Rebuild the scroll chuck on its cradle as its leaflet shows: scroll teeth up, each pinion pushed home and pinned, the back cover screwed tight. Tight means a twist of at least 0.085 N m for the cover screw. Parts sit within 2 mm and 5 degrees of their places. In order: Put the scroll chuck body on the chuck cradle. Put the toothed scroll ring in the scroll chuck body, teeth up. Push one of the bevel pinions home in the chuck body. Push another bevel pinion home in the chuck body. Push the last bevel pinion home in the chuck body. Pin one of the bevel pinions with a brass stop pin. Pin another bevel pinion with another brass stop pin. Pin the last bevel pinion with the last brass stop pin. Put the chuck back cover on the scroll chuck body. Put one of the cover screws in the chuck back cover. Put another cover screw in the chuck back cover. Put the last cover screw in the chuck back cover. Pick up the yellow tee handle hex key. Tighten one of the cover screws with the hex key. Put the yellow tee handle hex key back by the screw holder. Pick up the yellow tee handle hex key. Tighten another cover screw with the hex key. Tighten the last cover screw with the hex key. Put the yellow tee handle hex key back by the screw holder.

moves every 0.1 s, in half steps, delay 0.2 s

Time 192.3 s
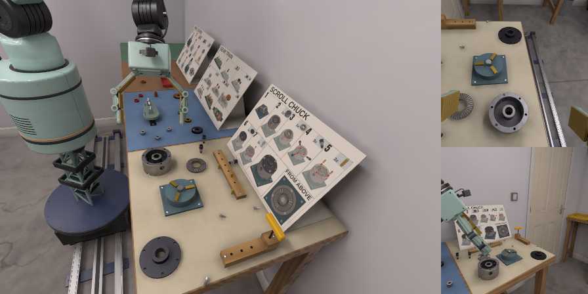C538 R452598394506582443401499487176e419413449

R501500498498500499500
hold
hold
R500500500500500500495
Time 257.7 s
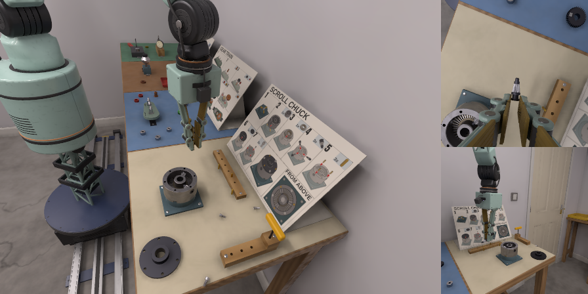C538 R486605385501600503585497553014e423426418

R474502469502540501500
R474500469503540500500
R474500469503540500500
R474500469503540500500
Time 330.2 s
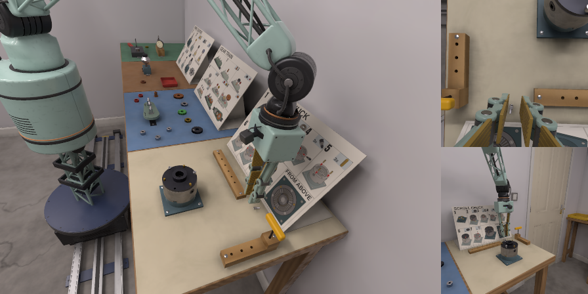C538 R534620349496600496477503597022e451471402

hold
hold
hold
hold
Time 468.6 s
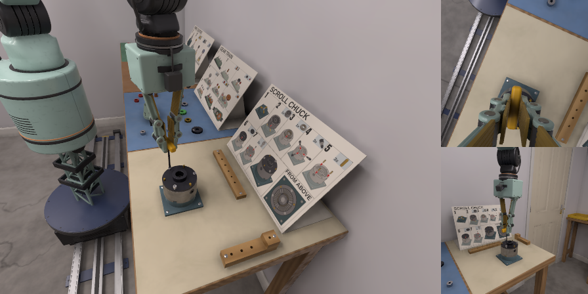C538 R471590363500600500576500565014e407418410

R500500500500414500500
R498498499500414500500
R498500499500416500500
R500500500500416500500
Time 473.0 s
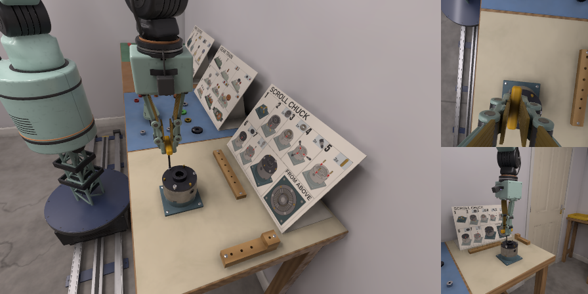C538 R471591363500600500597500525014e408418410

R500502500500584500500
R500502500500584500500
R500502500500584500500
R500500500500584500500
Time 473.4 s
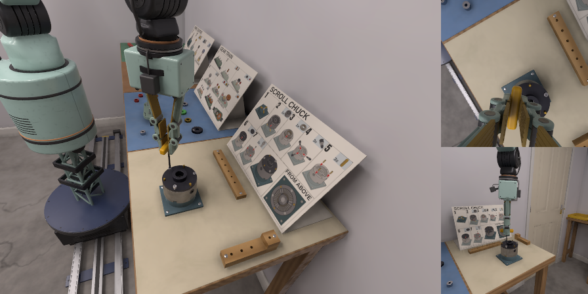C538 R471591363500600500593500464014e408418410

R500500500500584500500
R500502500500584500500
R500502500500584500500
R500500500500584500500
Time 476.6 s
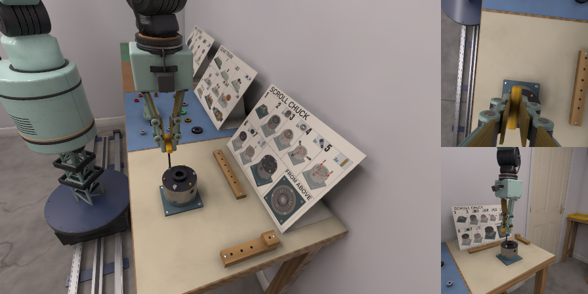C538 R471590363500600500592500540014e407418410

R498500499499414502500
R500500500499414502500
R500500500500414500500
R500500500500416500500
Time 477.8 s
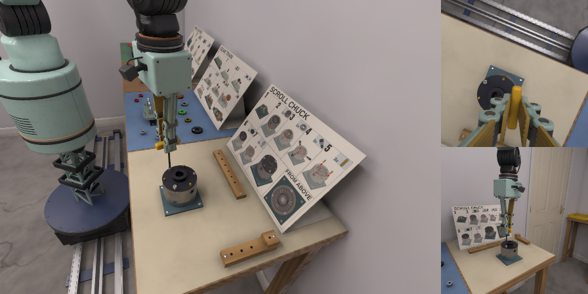C538 R471590363500600500436500577014e407418410

R500500500500414500500
R500500500500414500500
R500500500500416500500
R501502498500426500500
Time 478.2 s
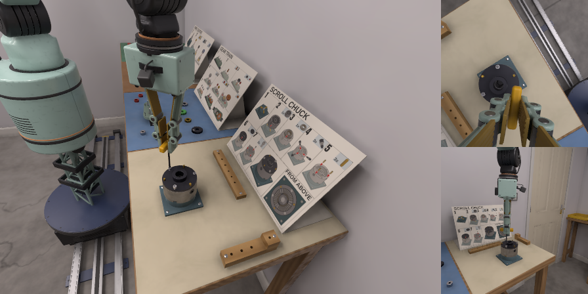C538 R471590363500600500403500525014e407418410

R500508500500456500500
R500512500500494500500
R500510500500538500500
R500504500500570500500
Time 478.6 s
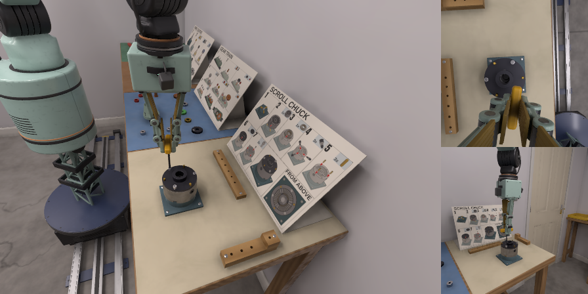C538 R471591363500600500401500483014e407418410

R500502500500584500500
R500502500500584500500
R500502500500584500500
R500502500500584500500
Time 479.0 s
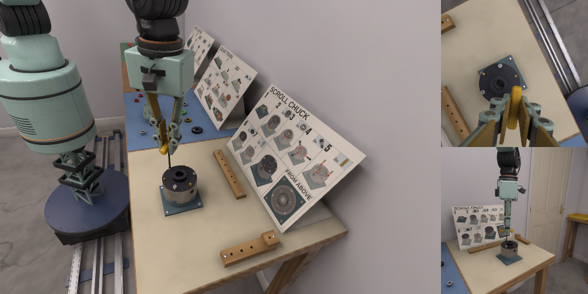C538 R471592363500600500405500531014e408419410

R499502502500586500500
R499502502500584500500
R500502500500584500500
R500502500500584500500
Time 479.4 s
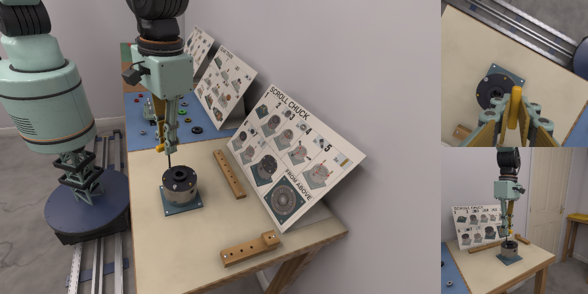C538 R471592363500600499440500580014e408419410

R500502500500584500500
R500502500501584498500
R500502500501586498500
R500502500500586500500
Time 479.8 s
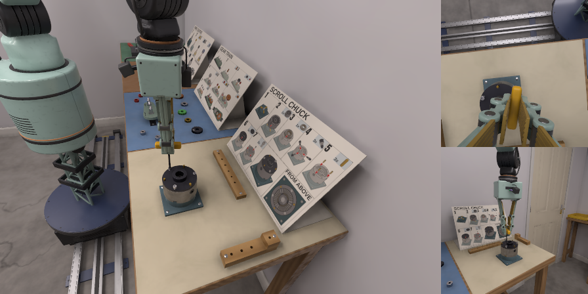C538 R471592363500600499496501600014e408419410

R500502500500584500500
R500502500500584500500
R500502500500584500500
R502502501500584500500
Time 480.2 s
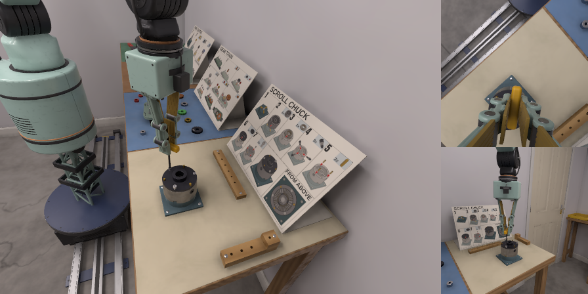C538 R471592363500600499555500584014e408418410

R500502500500584500500
R500502500501584498500
R500502500501584498500
R500502500500584500500
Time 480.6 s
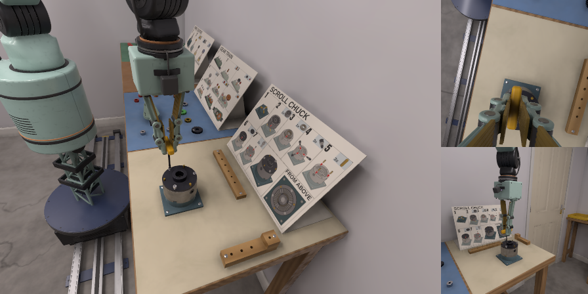C538 R471592363500600500593500537014e408418410

R502502501500586500500
R500502500500584500500
R500502500500584500500
R500502500500584500500
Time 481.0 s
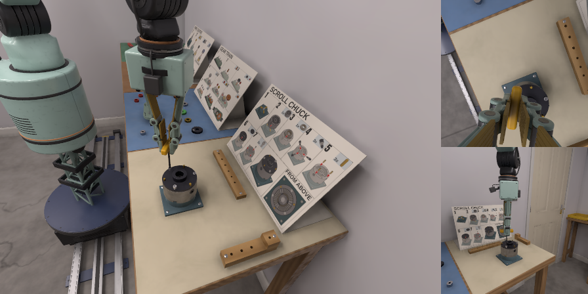C538 R471592363500600499597500477014e408418410

R501502498500586500500
R500502500500584500500
R500502500500584500500
R500502500500584500500
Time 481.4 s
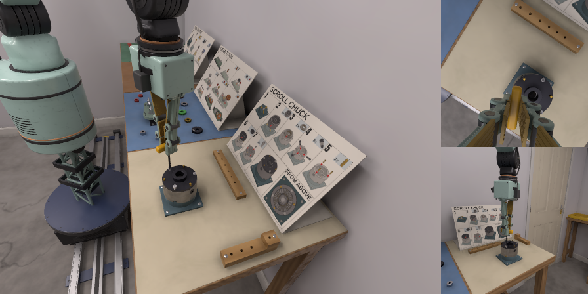C538 R471592363500600500566500425014e408419410

R500502500500584500500
R500502500500584500500
R500502500500584500500
R500502500500586500500
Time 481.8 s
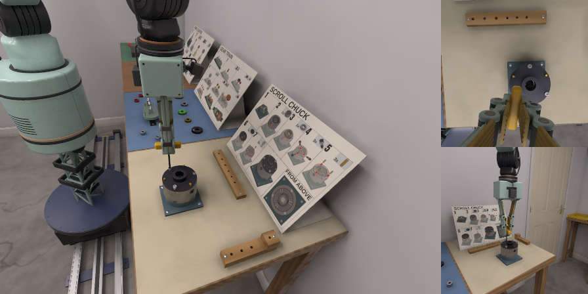C538 R471592363500600500512500401014e408419410

R500502500500576500500
R500502500500544500500
hold
hold
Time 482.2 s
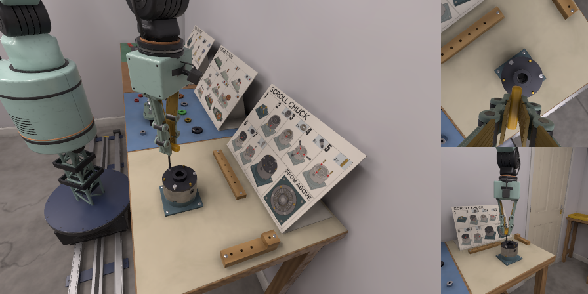C538 R471592363500600500457500410014e408419410

R500494500500486500500
R500490500500468500500
R500488500500444500500
R500494500500426500500
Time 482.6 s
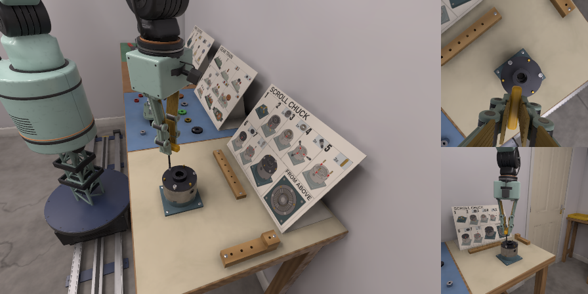C538 R471591363500600500461500408014e408419410

R500500500500416500500
R500500500500414500500
R500500500500416500500
R500498500500416500500
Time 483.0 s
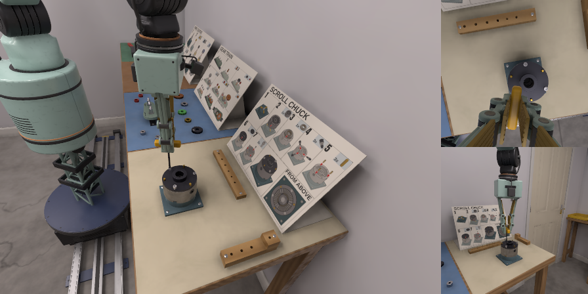C538 R471590363500600500513500401014e407418411

R500500500500414500500
R500500500500414500500
R500500500500416500500
R500500500500416500500
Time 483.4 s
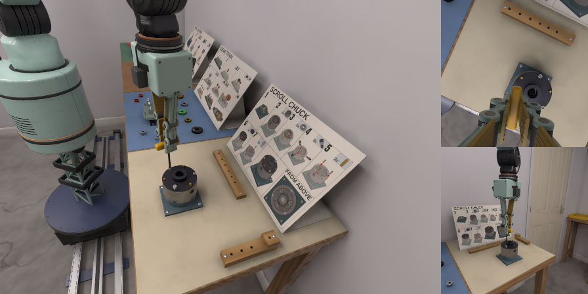C538 R471590363501600500568499427014e407418410

R500500500500414500500
R500500500499414502500
R499500502499414502500
R499500502500414500500
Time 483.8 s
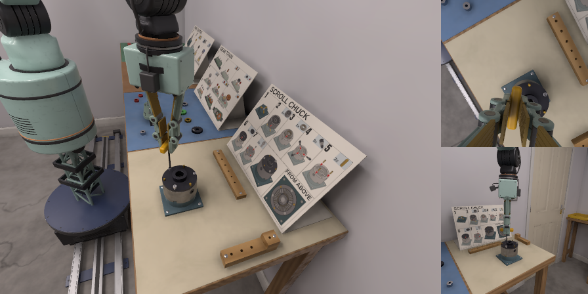C538 R471590363501600500598499479014e407418410

R500500500500414500500
R500498500500416500500
R500500500500416500500
R498500499500414500500
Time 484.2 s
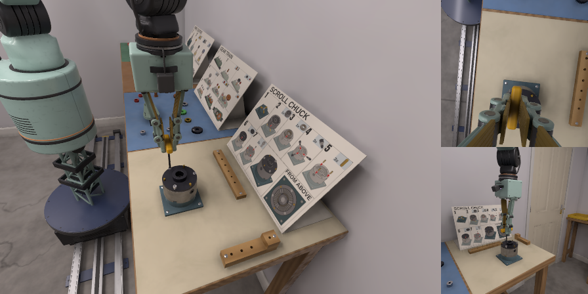C538 R471590363501600500592500540014e407418411

R498500499500414500500
R500500500500414500500
R500500500499414502500
R501500498499414502500
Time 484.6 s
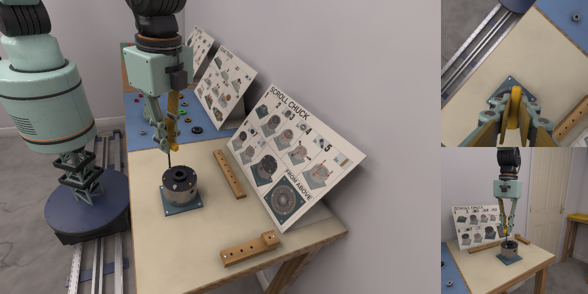C538 R471590363501600500552500586014e407418410

R500500500500414500500
R500500500500416500500
R500500500500416500500
R500498500500414500500
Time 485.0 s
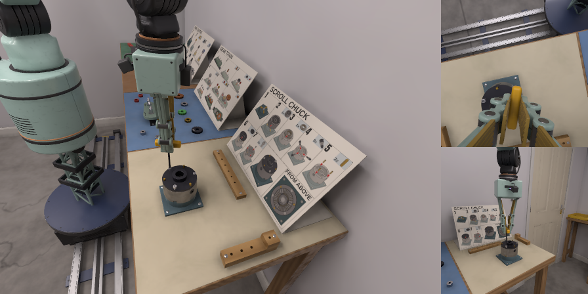C538 R471590363500600500492500600014e407418410

R500500500500414500500
R501500498500416500500
R501500498500416500500
R500500500500414500500
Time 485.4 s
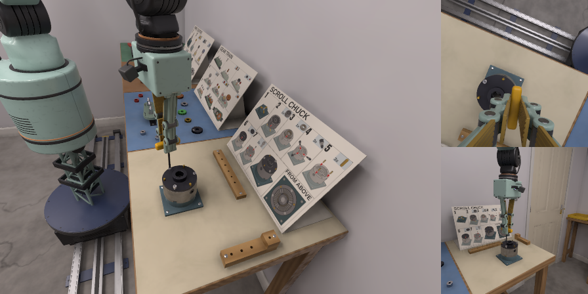C538 R471590363500600500436500577014e407418410

R500500500500414500500
R500500500500414500500
R500498500500414500500
R500502500500424500500
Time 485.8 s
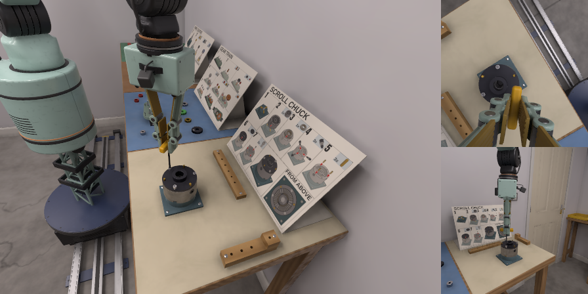C538 R471590363500600500403500525014e407418410

R500508500500456500500
R500514500500496500500
R500510500500540500500
R500504500500568500500
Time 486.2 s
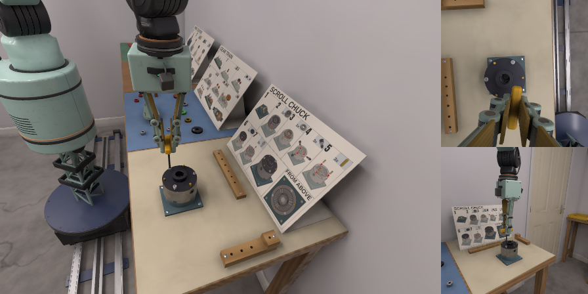C538 R471591363500600500402500483014e408418410

R500502500500582500500
R500502500500586500500
R499502502500586500500
R499502502500584500500
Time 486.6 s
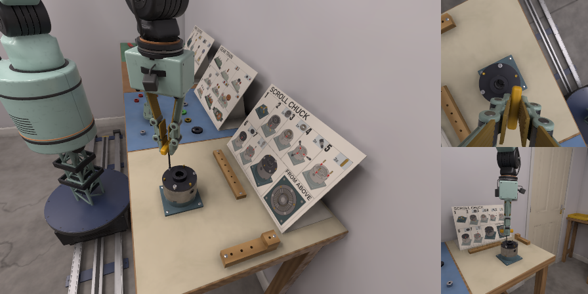C538 R471592363500600500405500530014e408419410

R499502502500584500500
R500502500501584498500
R500502500503584500500
R500502500503584500500
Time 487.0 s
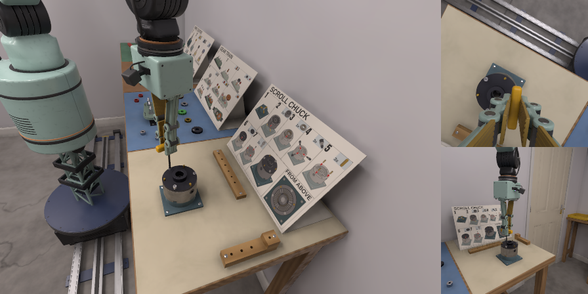C538 R471592363500600499440501580014e408418410

R500502500500586500500
R499502502500586500500
R499502502500584500500
R500502500502584501500
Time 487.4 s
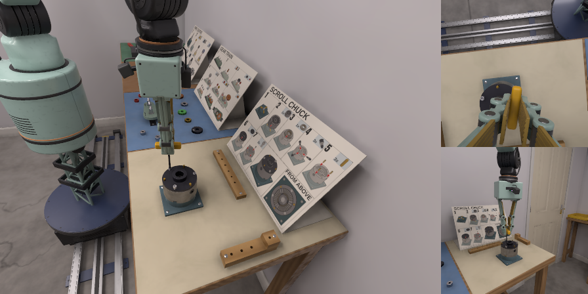C538 R471592363500600500497500600014e408419410

R502502501502584501500
R500502500500584500500
R499502502500584500500
R500502500500584500500
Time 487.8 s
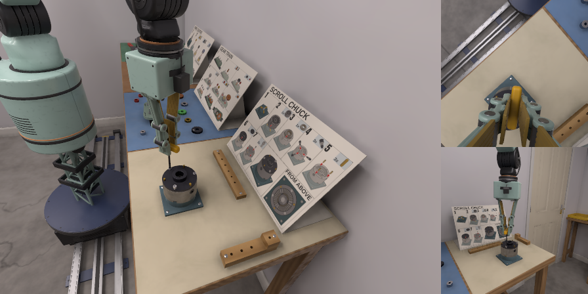C538 R471592363500600500555500584014e408419410

R500502500502584501500
R500502500502584501500
R500502500500584500500
R500502500500586500500
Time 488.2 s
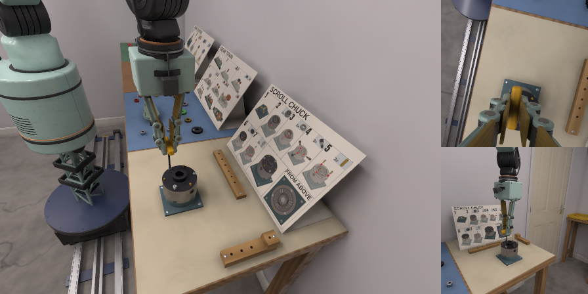C538 R471592363500600500593500537014e408419410

R500502500500584500500
R500502500500584500500
R500502500500584500500
R500502500500584500500
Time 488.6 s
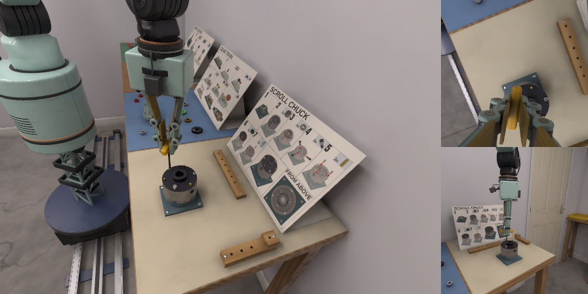C538 R471592363500600500597500477014e408419410

R500502500500584500500
R500502500500586500500
R500502500500586500500
R500502500500584500500
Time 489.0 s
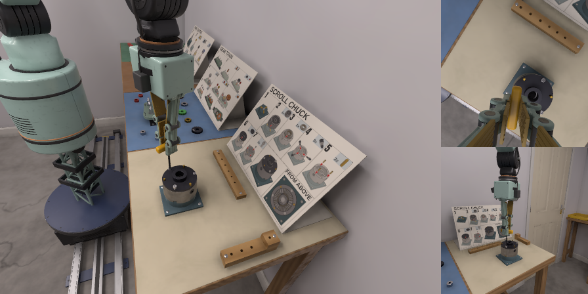C538 R471592363500600500567499425014e408419410

R500502500500584500500
R500502500500584500500
R500502500500584500500
R500502500500584500500
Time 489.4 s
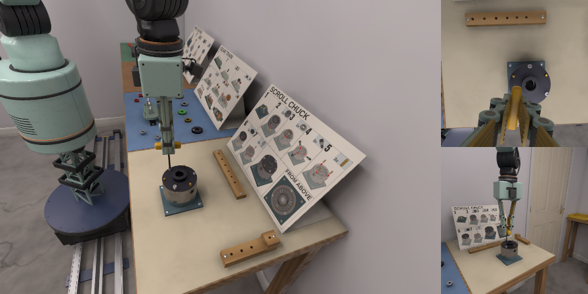C538 R471592363500600499511499401014e408419410

R500502500500574500500
R500502500502544501500
hold
hold
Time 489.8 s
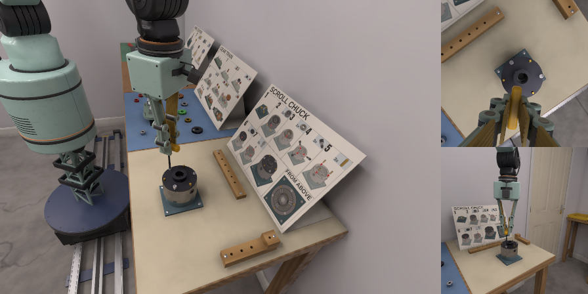C538 R471592363500600499457500410014e408419410

hold
R500494500500486500500
R500490500500470500500
R500488500500444500500
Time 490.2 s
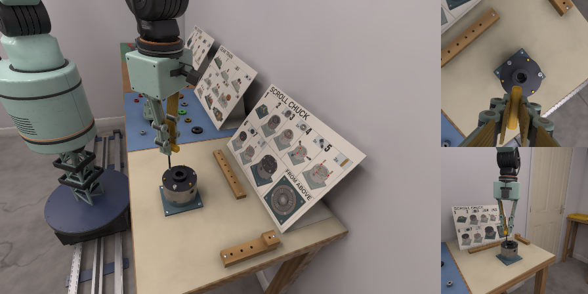C538 R471592363500600500456500410014e408419410

R500494500500426500500
R500500500502416501500
R500500500502414501500
R501500498500414500500
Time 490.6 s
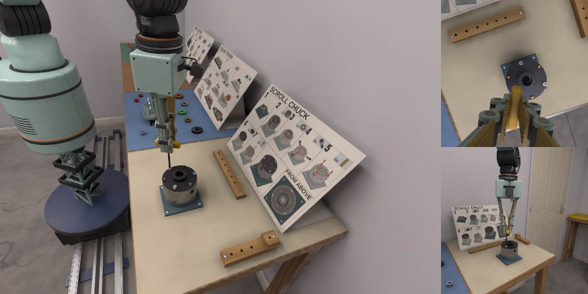C538 R471590363500600500497500400014e407418410

R500500500500416500500
R500500500500416500500
R500500500500414500500
R500500500500414500500
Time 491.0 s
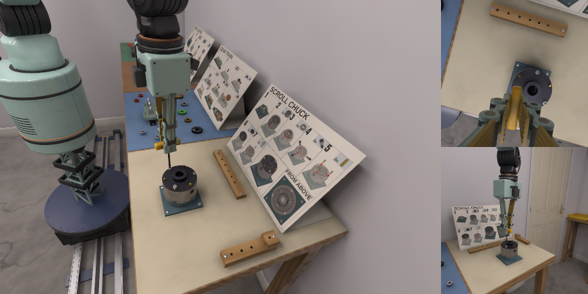C538 R471591363500600500556500417014e408418410

R499500502500416500500
R500500500500416500500
R500498500500414500500
R500500500500414500500
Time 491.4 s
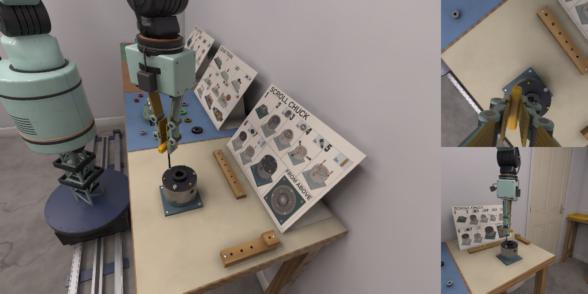C538 R471591363500600500593500464014e408418410

R500500500500414500500
R500500500500414500500
R500500500500414500500
R500500500500416500500
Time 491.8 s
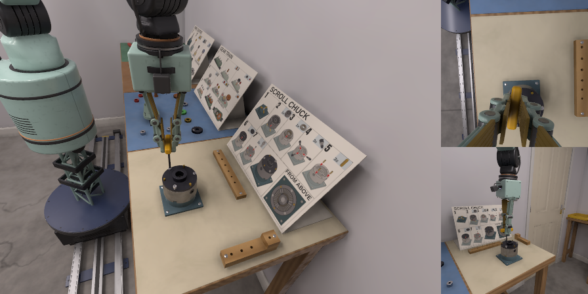C538 R471591363500600500597500526014e407418410

R500500500500416500500
R500500500500414500500
R500500500500414500500
R498500499500414500500
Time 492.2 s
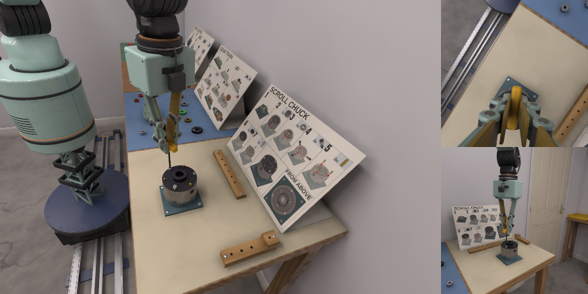C538 R471591363500600500564500577014e407418410

R498498499500414500500
R500498500500414500500
R500500500500416500500
R500500500500416500500
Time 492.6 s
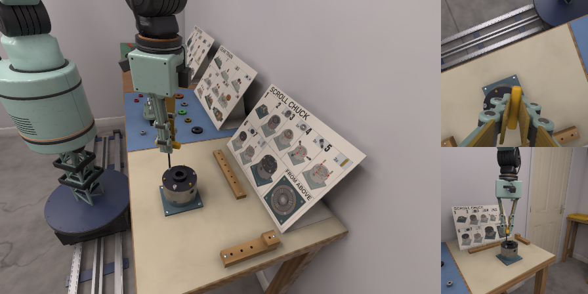C538 R471590363500600500507500600014e407418410

R500500500500414500500
R500500500500414500500
R501500498500414500500
R501500498500414500500
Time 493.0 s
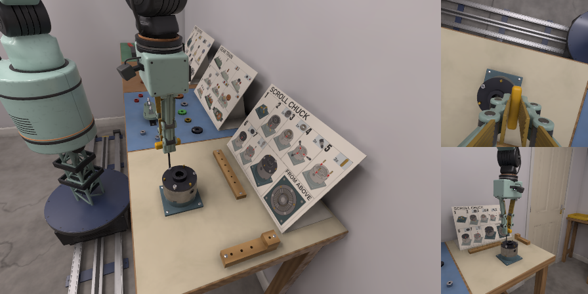C538 R471590363500600500448500585014e407418410

R500500500500414500500
R500500500498416499500
R500500500498416499500
R500498500500414500500
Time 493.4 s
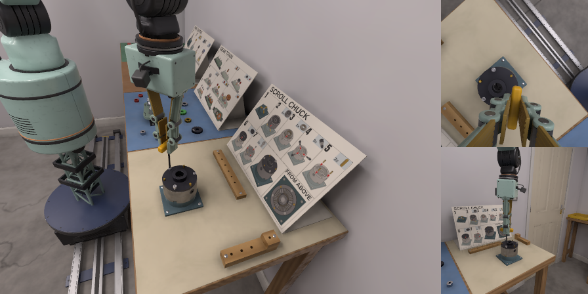C538 R471591363500600500408500539014e407418410

R500502500500424500500
R500508500500456500500
R500512500500496500500
R500510500500540500500
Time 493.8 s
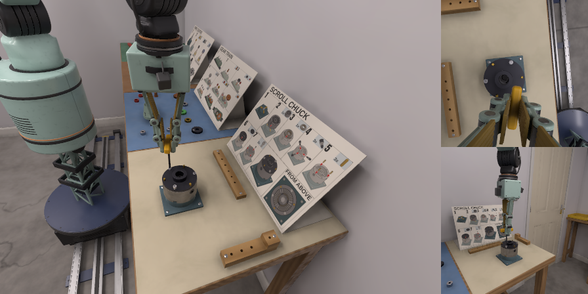C538 R471591363500600500401500484014e407418410

R500504500500568500500
R499502502500582500500
R500502500500586500500
R500502500500586500500
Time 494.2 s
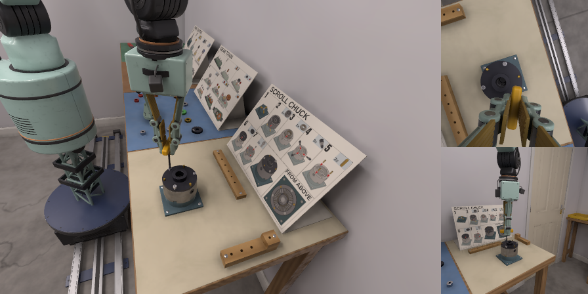C538 R471592363501600500401501515014e408419410

R500502500502584501500
R500502500500584500500
R499502502500584500500
R499502502501584498500
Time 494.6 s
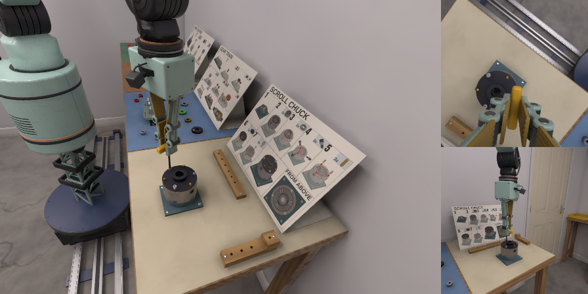C538 R471592363500600500428500570014e408419410

R500502500501584498500
R500502500502584501500
R502502501502584501500
R500502500500584500500
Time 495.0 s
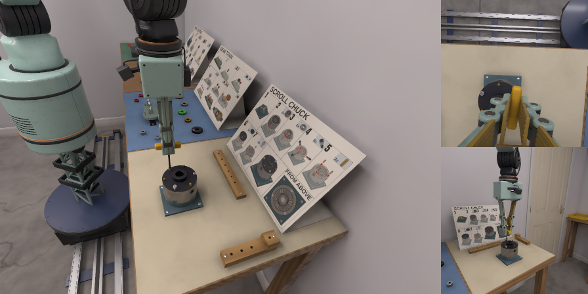C538 R471592363501600500481500598014e408419410

R499502502500584497500
R500502500500586500500
R502502501502586501500
R502502501502584501500
